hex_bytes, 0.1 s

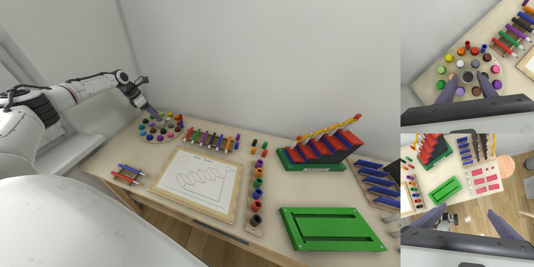R 492 170 -56, 12 98 13, 72 0 -69, 128. L -240 444 616, 37 90 23, 53 0 -85, 57. Base. Head 29 43. Camera 1276, 0 68 73, 100 0 0

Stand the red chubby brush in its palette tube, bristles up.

8008008008008008000007B984A7E5800800800C85800800800800800
